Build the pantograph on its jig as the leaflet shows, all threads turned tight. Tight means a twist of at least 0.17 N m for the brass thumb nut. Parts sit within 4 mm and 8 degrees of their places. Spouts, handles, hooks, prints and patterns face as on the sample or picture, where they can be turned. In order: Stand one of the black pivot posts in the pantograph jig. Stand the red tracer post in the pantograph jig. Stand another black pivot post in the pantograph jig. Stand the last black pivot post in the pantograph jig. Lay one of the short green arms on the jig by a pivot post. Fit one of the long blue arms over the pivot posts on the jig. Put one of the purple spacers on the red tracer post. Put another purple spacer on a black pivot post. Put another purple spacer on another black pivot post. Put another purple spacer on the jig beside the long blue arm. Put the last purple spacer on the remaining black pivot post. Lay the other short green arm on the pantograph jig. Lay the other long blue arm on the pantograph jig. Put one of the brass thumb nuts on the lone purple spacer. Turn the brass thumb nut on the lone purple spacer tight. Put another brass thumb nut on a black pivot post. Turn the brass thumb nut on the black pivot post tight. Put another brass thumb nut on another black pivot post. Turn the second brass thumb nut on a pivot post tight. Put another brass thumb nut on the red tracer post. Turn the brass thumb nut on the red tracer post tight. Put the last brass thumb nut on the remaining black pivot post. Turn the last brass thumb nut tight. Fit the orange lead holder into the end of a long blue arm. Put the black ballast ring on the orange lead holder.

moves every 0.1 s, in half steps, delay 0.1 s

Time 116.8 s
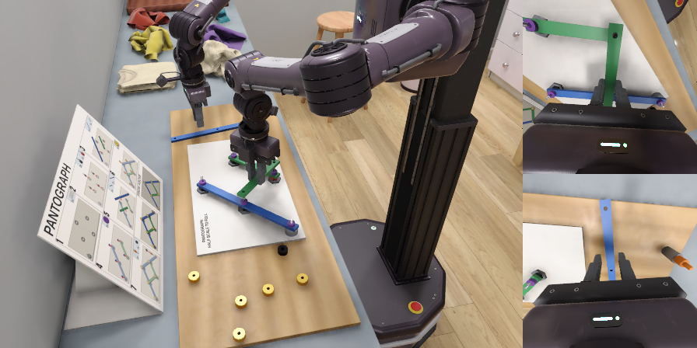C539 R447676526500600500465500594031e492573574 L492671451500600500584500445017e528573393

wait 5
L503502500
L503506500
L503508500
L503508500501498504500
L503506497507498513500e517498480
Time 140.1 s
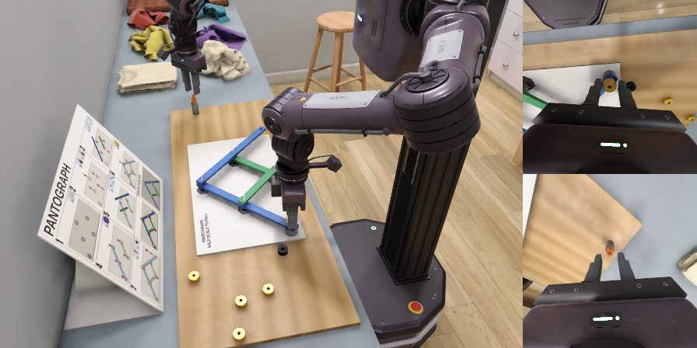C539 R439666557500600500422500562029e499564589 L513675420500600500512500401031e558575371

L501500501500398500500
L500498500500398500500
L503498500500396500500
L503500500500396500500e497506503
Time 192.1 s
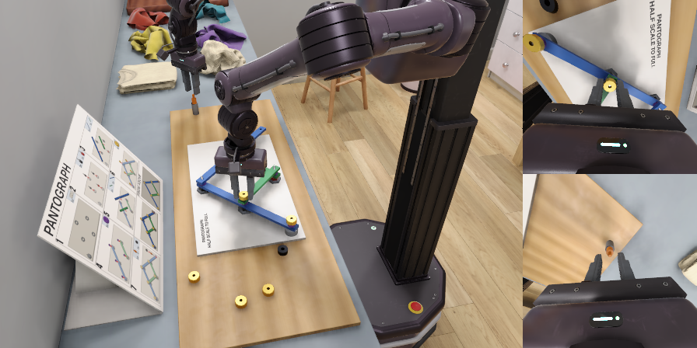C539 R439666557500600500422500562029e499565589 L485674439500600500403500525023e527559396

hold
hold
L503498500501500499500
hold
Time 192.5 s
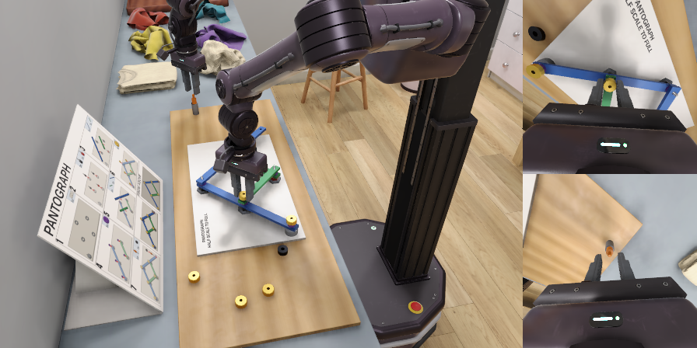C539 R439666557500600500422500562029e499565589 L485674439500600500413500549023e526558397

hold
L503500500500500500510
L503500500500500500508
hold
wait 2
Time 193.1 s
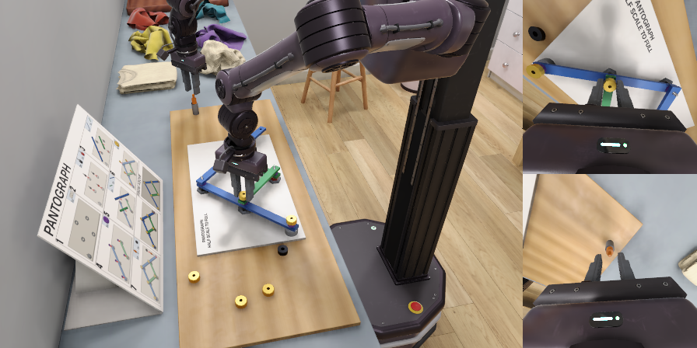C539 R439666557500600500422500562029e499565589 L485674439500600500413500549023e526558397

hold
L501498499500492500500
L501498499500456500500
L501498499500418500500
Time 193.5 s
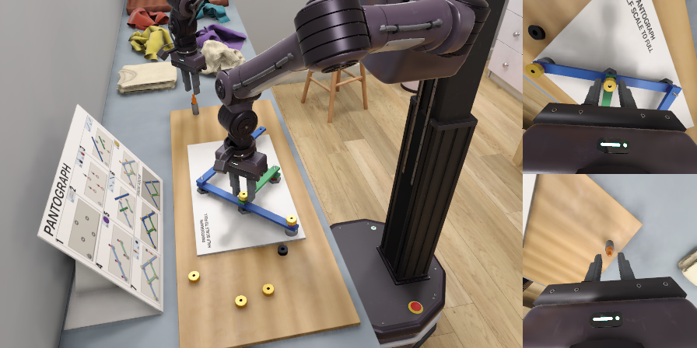C539 R439666557500600500422500562029e499565589 L485674439500600500412500547031e526558397

L501498499500402500500
L503500500500398500500
L503500500500398500500
L503498500500398500500
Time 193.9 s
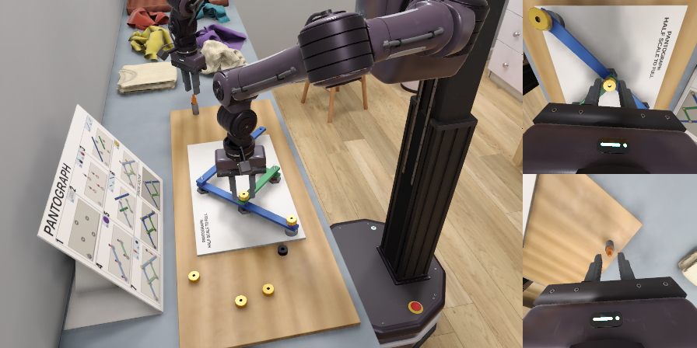C539 R439666557500600500422500562029e499565589 L485674439501600500405501470031e528565393

L501498499499398501500
L501500499499398501500e501518496
L503500497500398500500
L503498500500396500500
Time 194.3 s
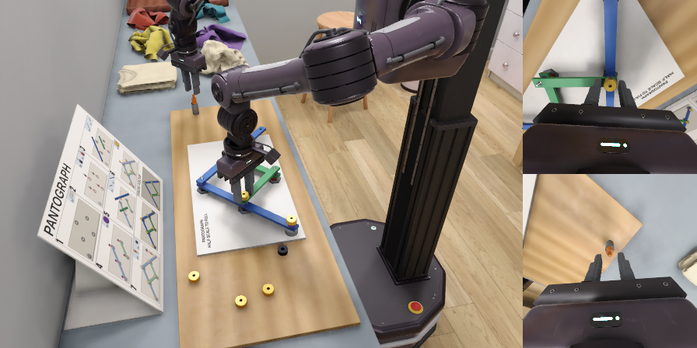C539 R439666557500600500422500562029e499565589 L485674439500600500445500416031e529569392

L503500500500398500500
L503498500500398500500
L503498500500398500500
L501500499499398501500e499514501
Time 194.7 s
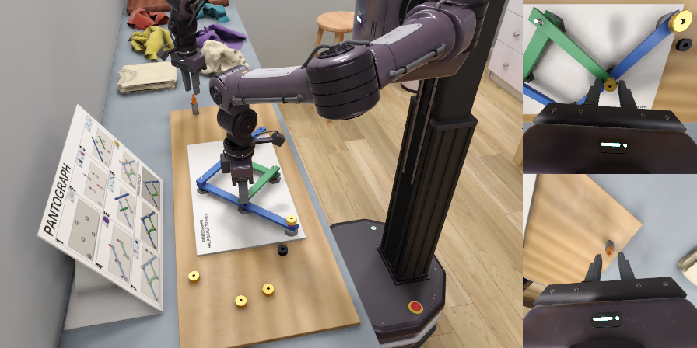C539 R439666557500600500422500562029e499565589 L485674439500600500521500402031e531574390

L503500500499398501500
L503496500500398500500
L503498500500398500500
L501500499500398500500e500514503
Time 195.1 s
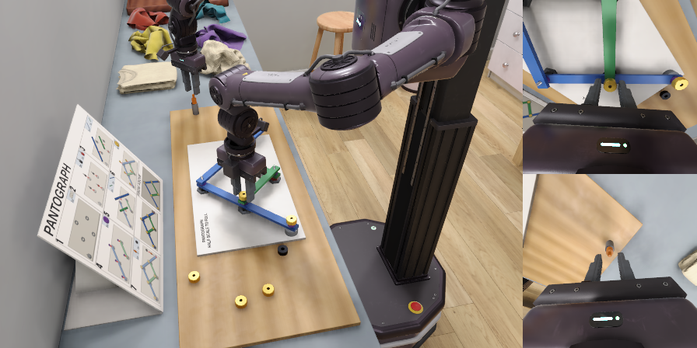C539 R439666557500600500422500562029e499565590 L485673439500600500589500454031e532579389

L501500499500396500500e494496506
L501500499500396500500
L503498500500398500500e497502503
L503498500500398500500e497496503
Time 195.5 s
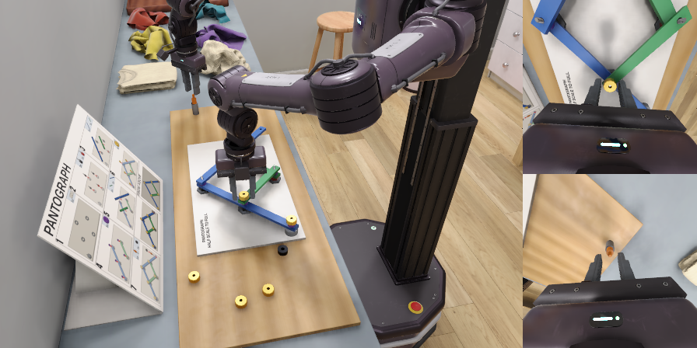C539 R439666557500600500422500562029e499565589 L485674439500600500598500521031e532579389

L503498500500398500500
L504500499500398500500e497498503
L501500499500398500500
L500498500500398500500
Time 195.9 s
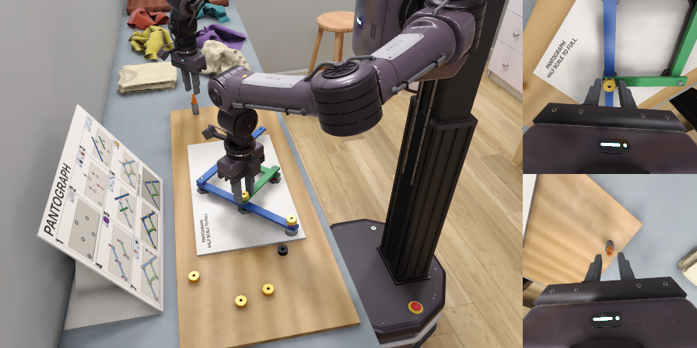C539 R439666557500600500422500562029e499565589 L485674439500600500546500589031e532579389

L503500500500398500500e501516501
L503498497500404500500
L503498500500440500500
L503500500
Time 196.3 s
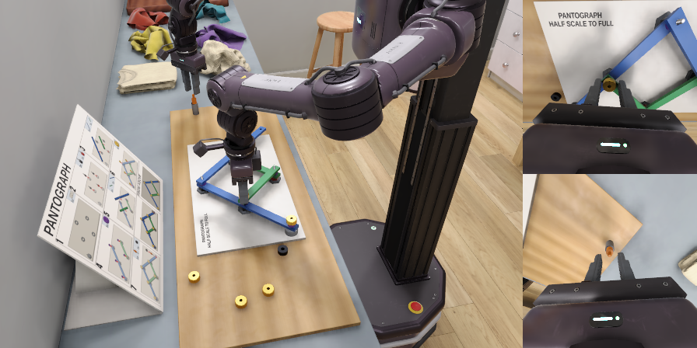C539 R439666557500600500422500562029e499565589 L485674439500600500481500598031e533581388

hold
L501498499500500500469
hold
L503498500
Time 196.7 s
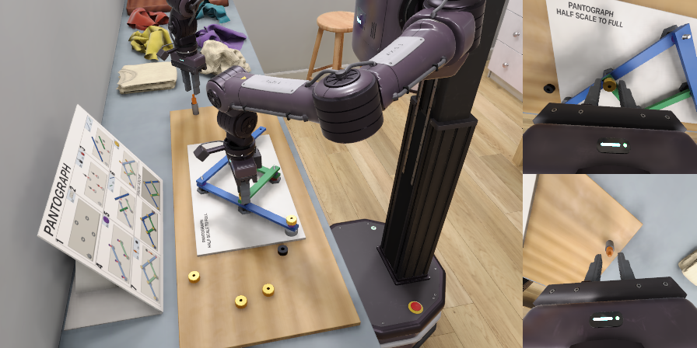C539 R439666557500600500422500562029e499565589 L485674439500600500473500596031e533582389

hold
L503500500500508500500
L503500500500544500500
L503500500500584500500e493482504
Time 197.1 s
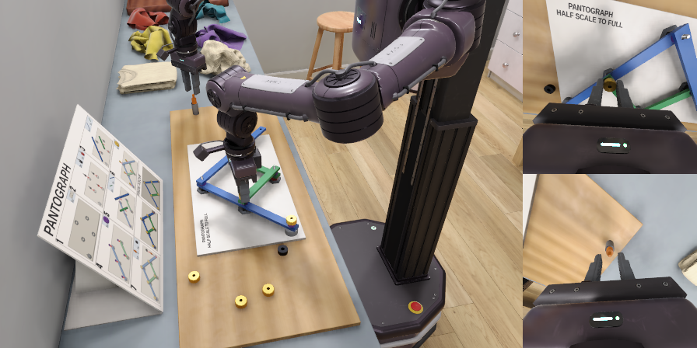C539 R439666557500600500422500562029e499565589 L485674439500600500475500597023e533582389

L503500500500602500500
L503500500500604500500
L503500500500604500500
L503500500500604500500e491482508
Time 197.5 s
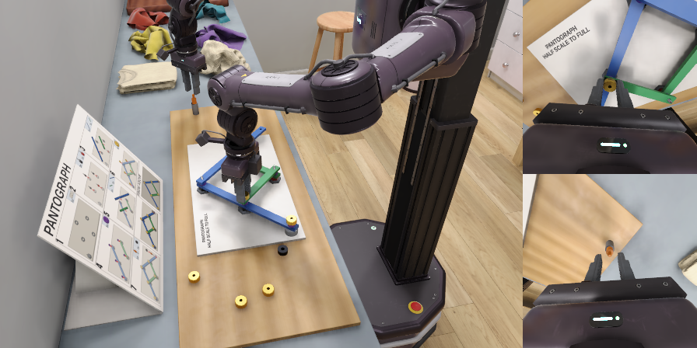C539 R439666557500600500422500562029e499565589 L485674439500600500544500590023e532578389

L501500499500604500500
L501500499500604500500
L501500499500604500500e491476508
L501500499501604501500
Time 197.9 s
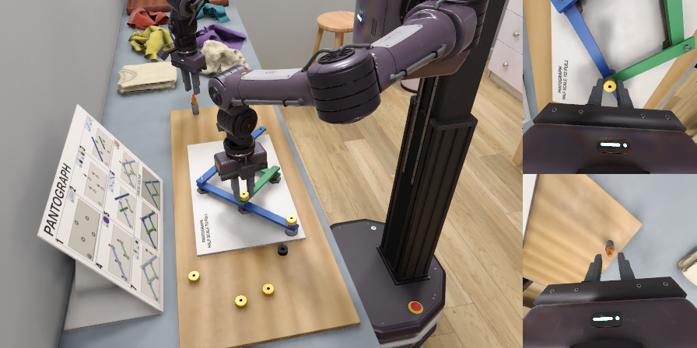C539 R439666557500600500422500562029e499564589 L485674439501600500595500531023e531574390

L501500499501604501500
L501500499499604501500
L503500500499604501500e489476514
L501500499501604501500
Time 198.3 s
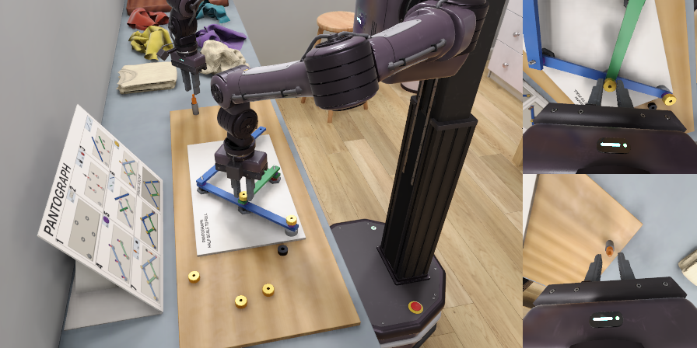C539 R439666557500600500422500562029e499565589 L485674439500600500589500454023e529570391

L501500499501604501500
L500500500500604500500
L501500501500604500500e490476515
L501500501501604501500
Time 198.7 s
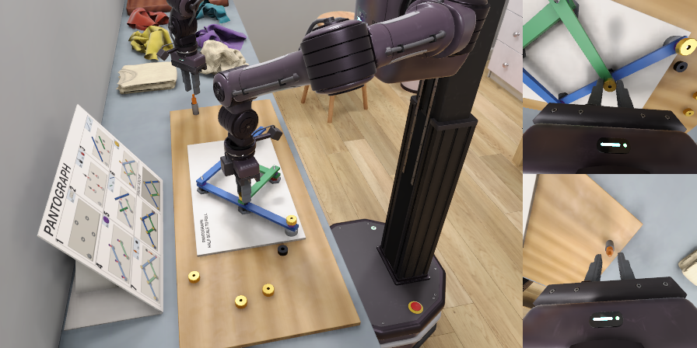C539 R439666557500600500422500562029e499565589 L485674439500600500529500404023e528564393

L501500501500604500500e494494508
L501500501501604499500
L501500501501604499500e499502501
L501500501501604499500e496508504
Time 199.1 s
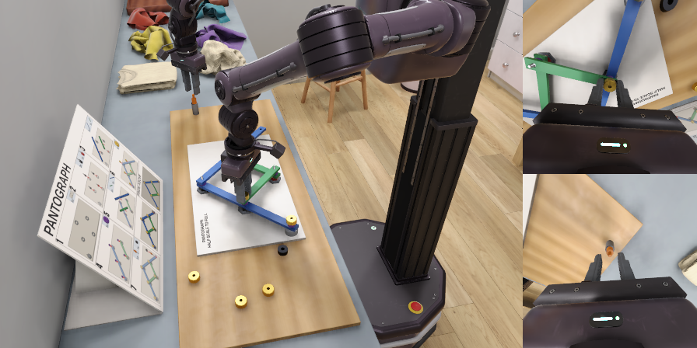C539 R439666557500600500422500562029e499565589 L485674439500600500452500412023e527561395

L501500501501604499500e497504503
L501500501501598499500e496504504
L501500501500560497500
L501500501500522497500
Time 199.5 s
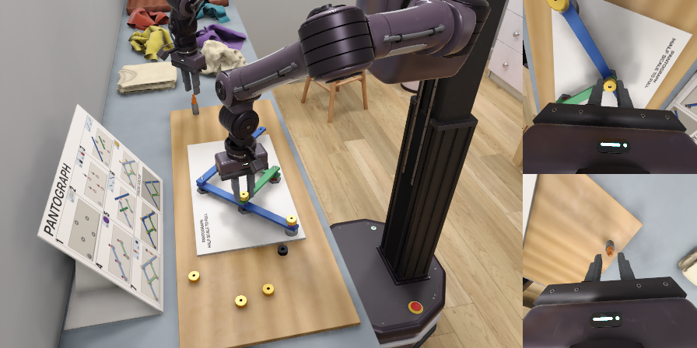C539 R439666557500600500422500562029e499565589 L485674439499600500404499471023e528561395

hold
hold
L501500501500528497500e496504504
L501500501500556497500e499512499
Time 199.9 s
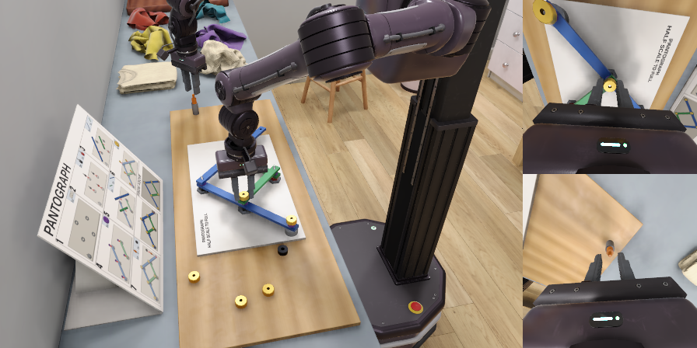C539 R439666557500600500422500562029e499565589 L485674439499600500402499480023e527561395

L501500501500568497500
L501500501500564497500
L501500501500540497500
L504500501500516497500
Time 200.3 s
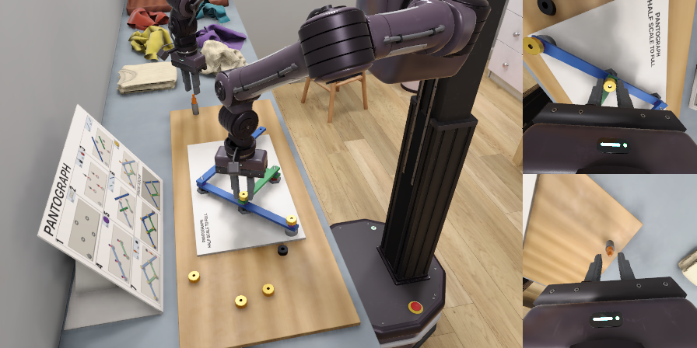C539 R439666557500600500422500562029e499565589 L485674439499600500403499523023e527561395

hold
hold
L503498500500500500500
hold
hold
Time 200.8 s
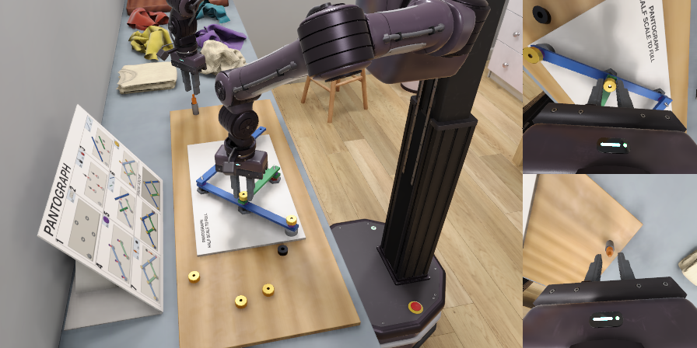C539 R439666557500600500422500562029e499565589 L485674439499600500404499529023e527560395

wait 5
L503498500500500500514
hold
hold
hold
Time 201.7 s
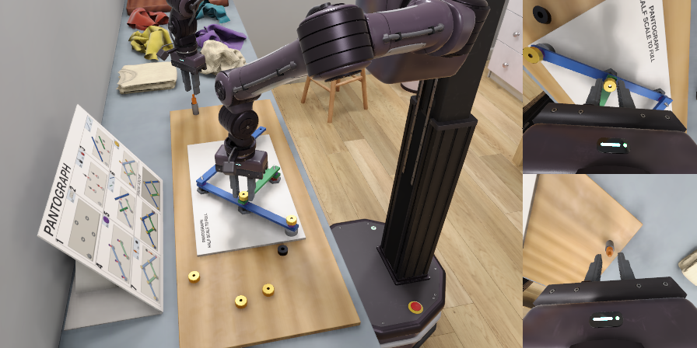C539 R439666557500600500422500562029e499565589 L485674439499600500404499529034e527560395

hold
L501500499501474499500
L501500499501432499500
L504500499500406500500
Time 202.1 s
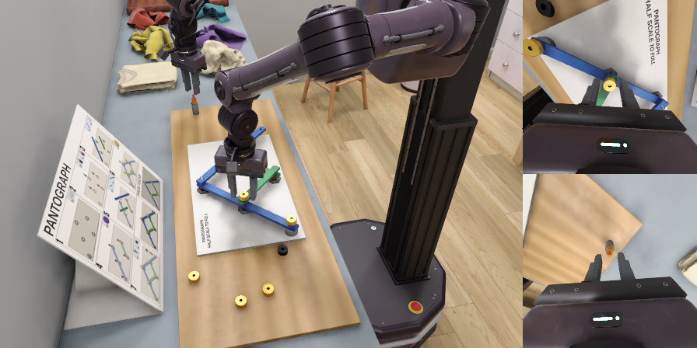C539 R439666557500600500422500562029e499565589 L485674439500600500401500514037e527561395

L503500500500398500500
L503500500500396500500
L503498500500396500500
L501498499500396500500e501518499
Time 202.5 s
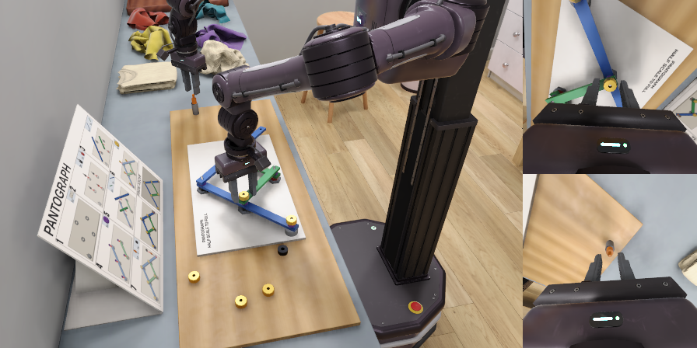C539 R439666557500600500422500562029e499565589 L485674439500600500420500440037e529567392

L501500499500396500500
L503500500500398500500
L504500499500398500500
L503498500500396500500
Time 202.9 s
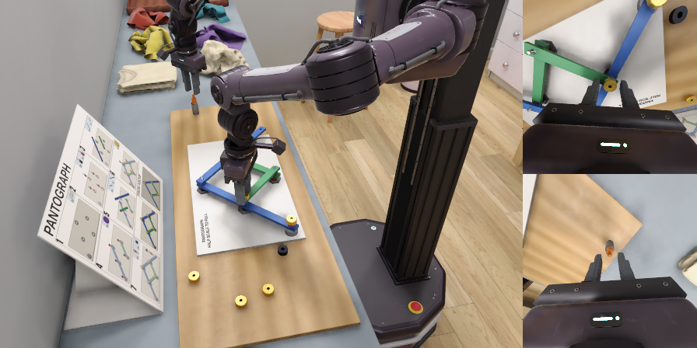C539 R439666557500600500422500562029e499565589 L485674439500600500496500400037e531573390

L501498499500396500500
L500488497500424500500
L499472493500466500500
L493466479500484500500e501480496
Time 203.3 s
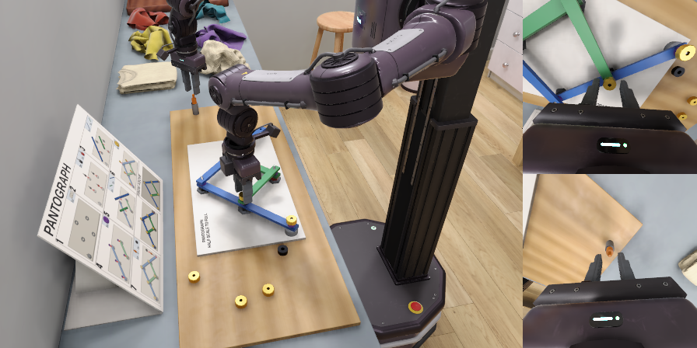C539 R439666557500600500422500562029e499565589 L485671438500600500549500413037e532575388

L483470460500478500500
L477480447500470500500
L475490443500466500500e506484494
L475496443500466500500e501482499
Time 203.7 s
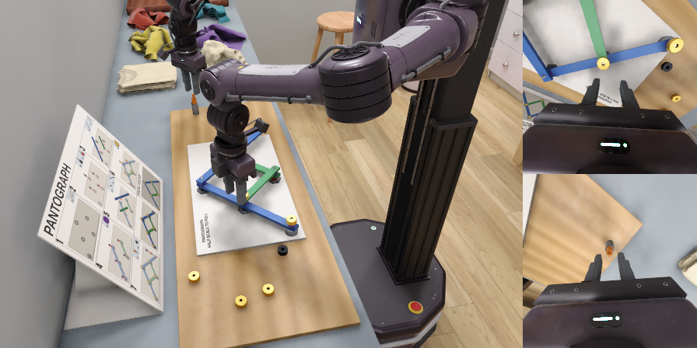C539 R439666557500600500422500562029e499565589 L480667430500600500564500423037e534573386

L475496443500466500500
L475498443500466500500
L475498443499466501500
L475498443499466501500
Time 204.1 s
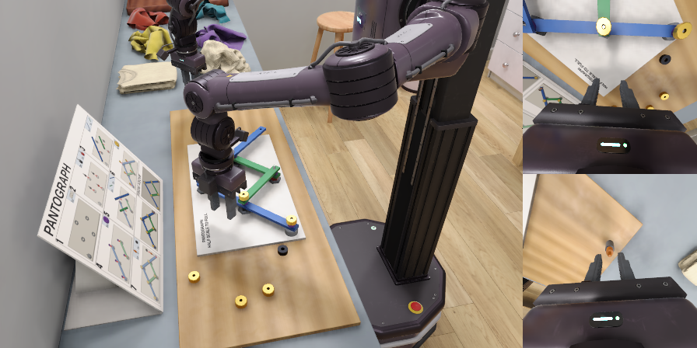C539 R439666557500600500422500562029e499565589 L474666417500600500582500443037e536570385

L475500443500466500500
L474500445500466500500
L474498445500468500500
L477500445500466500500
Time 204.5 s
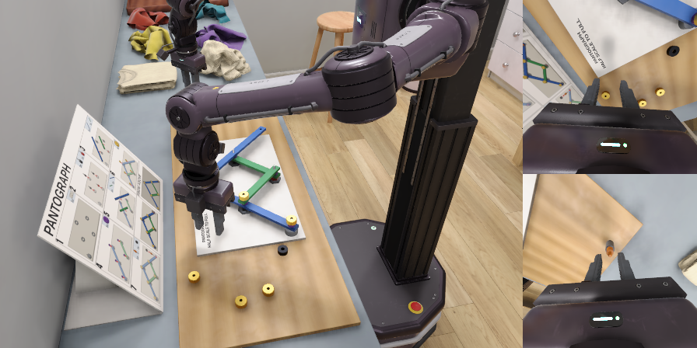C539 R439666557500600500422500562029e499565589 L468667404500600500594500466037e535572385

L477506445499466501500
L477516447499468501500
L478528452500470500500
L485534464500480500500
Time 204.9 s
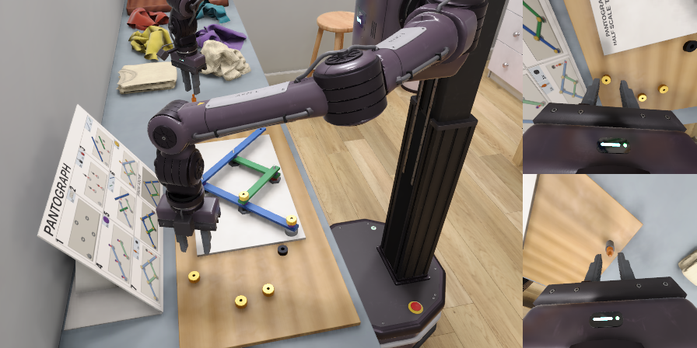C539 R439666557500600500422500562029e499565589 L462669392500600500600500491037e533574388

L493534482499492501500
L499524493
L504508499
L504500501
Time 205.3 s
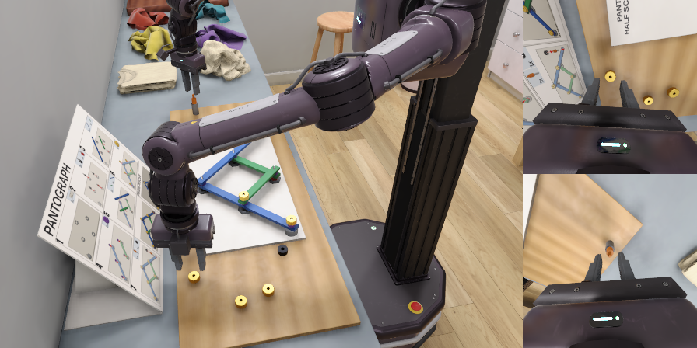C539 R439666557500600500422500562029e499565589 L460676388500600500600500497037e530579391

L504498501500500500500
hold
L503506500
L504516501
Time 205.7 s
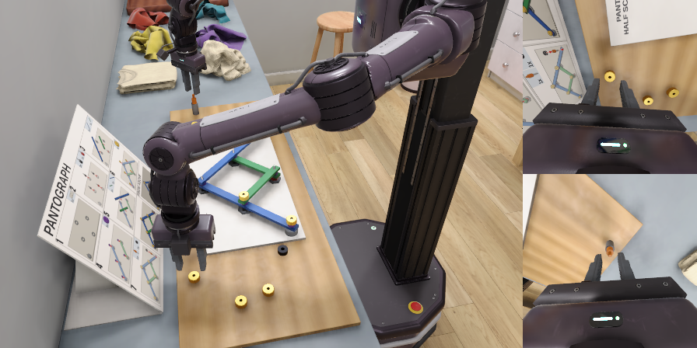C539 R439666557500600500422500562029e499565589 L460676388500600500600500497037e530579391

L504526501
L504534499
L506534500
L504526501
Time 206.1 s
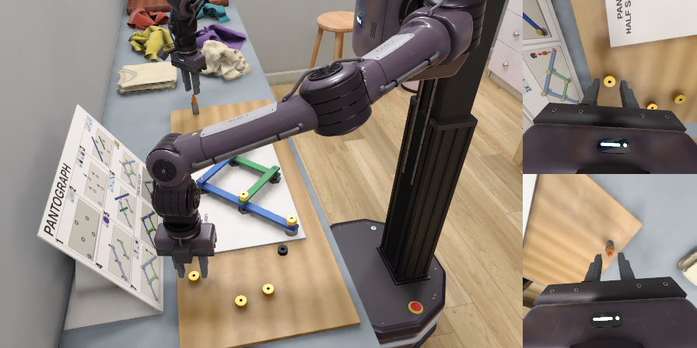C539 R439666557500600500422500562029e499565589 L460683388500600500600500497037e529582393

L504514501
L503504500
hold
L504498501500500500463
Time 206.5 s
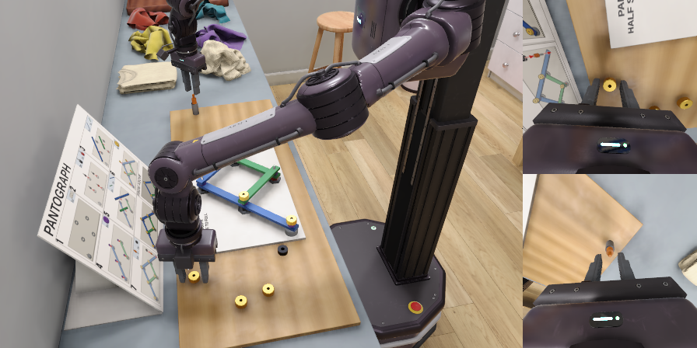C539 R439666557500600500422500562029e499565589 L460686388500600500600500497037e528584394

hold
hold
hold
hold
hold
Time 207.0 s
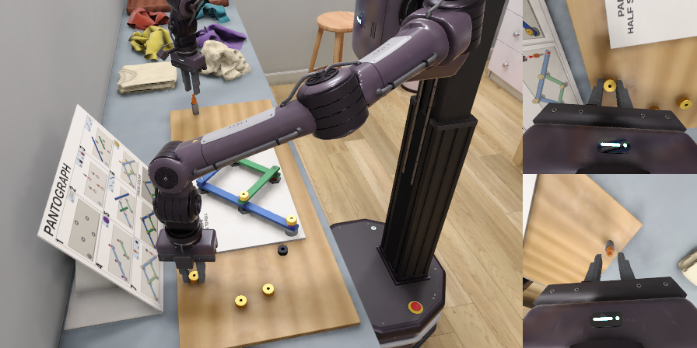C539 R439666557500600500422500562029e499565589 L460686388500600500600500497022e528584394

hold
hold
L504498501
L506496503
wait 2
L503496500
L503478500
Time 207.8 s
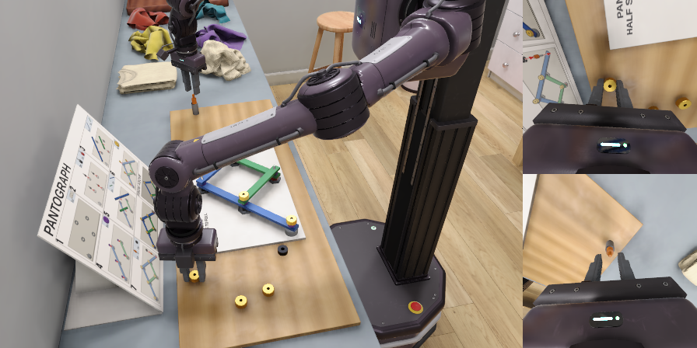C539 R439666557500600500422500562029e499565589 L461686389500600500600500497022e528584394

L504454504
L504430516500496500500e502460490
L502420531500492500500
L501432547500480500500
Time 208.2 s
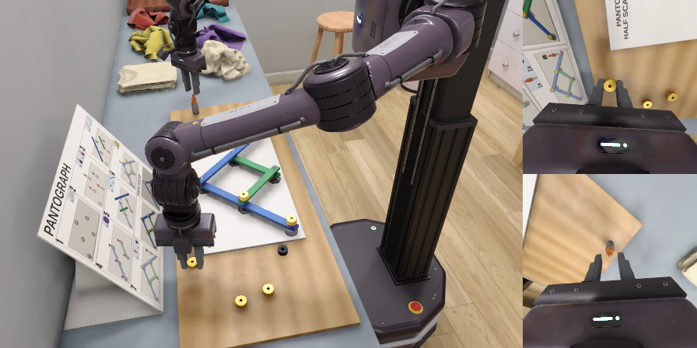C539 R439666557500600500422500562029e499565589 L460674391500600500600500499022e530579391

L501454558500468500500e490472510
L501472566501464499500e483474520
L499486571501464499500e477484525
L499494574500464500500e476490527
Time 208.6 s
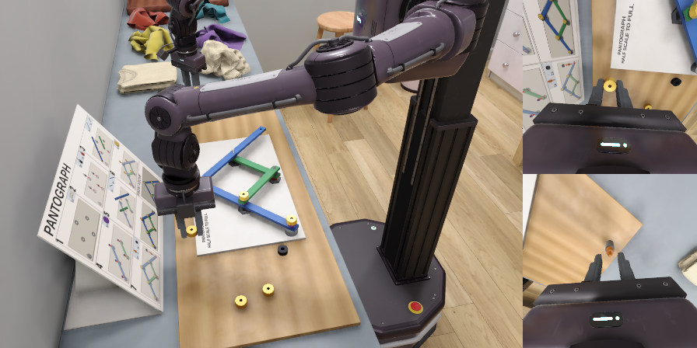C539 R439666557500600500422500562029e499565589 L460665404500600500597500523022e530571391

L499496574500464500500e477498531
L501498572500464500500e476506529
Re496504493 L501500572500464500500e474504534
L499500574500464500500e471500536
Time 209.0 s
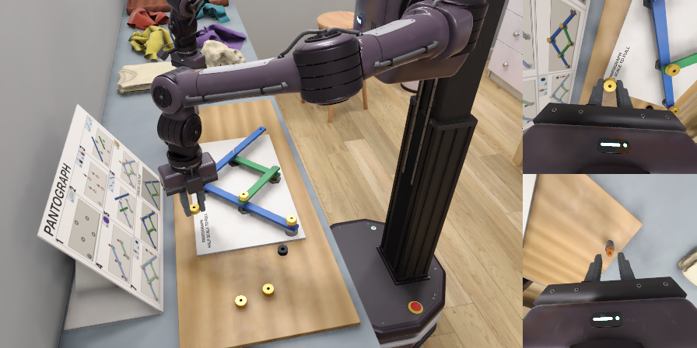C539 R439666557500600500422500562029e499565589 L459665422500600500586500551022e524570397

L499498574500462500500e473500541
Re496504493 L499498574501462501500e474498542
L498498572501464501500e475502541
L499498571501464499500e474504548
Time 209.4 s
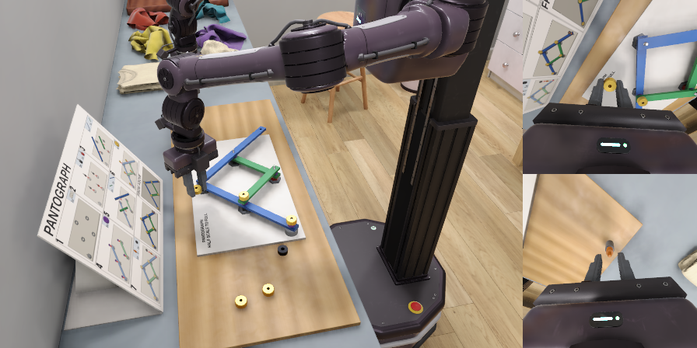C539 R439666557500600500422500562029e499565590 L458665437500600500570500571022e521569403

L501500572501464499500e474500551
L499504571500464500500e475508552
L501512566500466500500e477518551
L501522547500476500500
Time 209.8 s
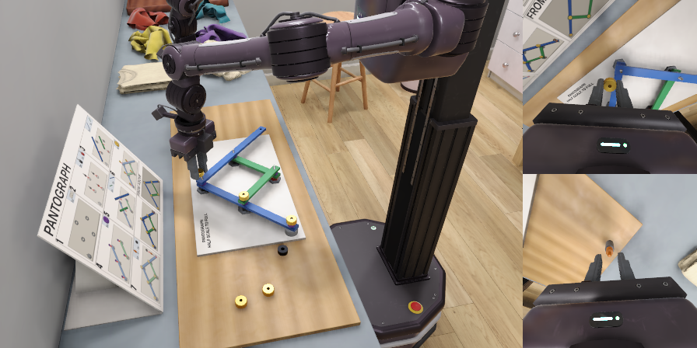C539 R439666557500600500422500562029e499565590 L458666453501600500548500588022e516570413

L501524527501488501500
L503516509501494501500
hold
L504498499
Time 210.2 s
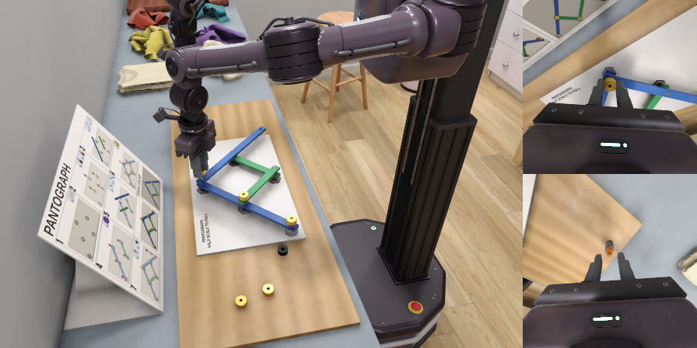C539 R439666557500600500422500562029e499565590 L457671458500600500540500592022e514574418

hold
hold
hold
hold
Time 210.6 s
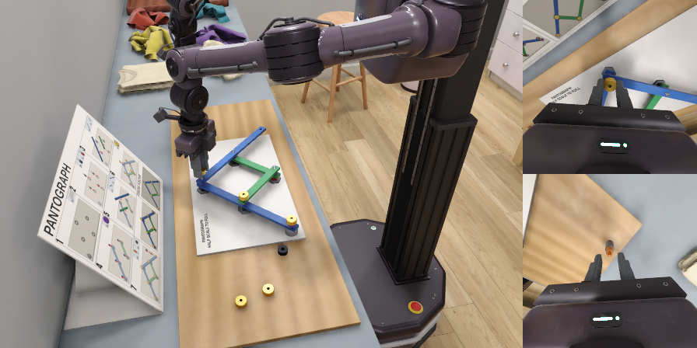C539 R439666557500600500422500562029e499565590 L457670459500600500540500592022e514574418

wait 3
L503500497
L504504496
L506508497
L504510499
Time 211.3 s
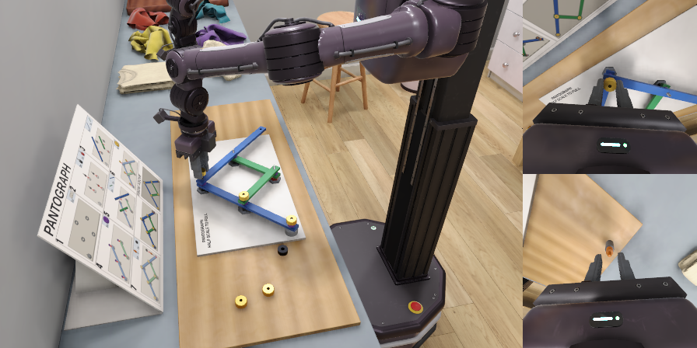C539 R439666557500600500422500562029e499565590 L457671458500600500540500592022e514574418

L503510500
L504498499
hold
hold
